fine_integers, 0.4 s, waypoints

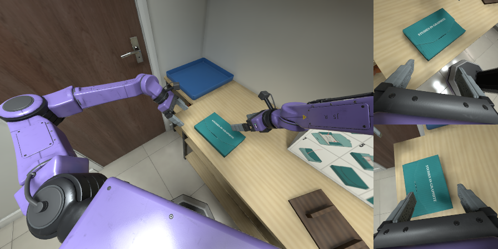R 524 -95 142, 36 49 -80, 80 -59 0, 94. L 483 175 128, 10 -66 -74, -99 -15 0, 94. Base. Camera 119 25 586, 56 20 -80, 34 -94 0
52383,-9517,14232,-24391,-12314,-8223,9400,48265,17536,12835,19497,-16710,7483,9399,0,0,0

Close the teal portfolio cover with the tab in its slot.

done
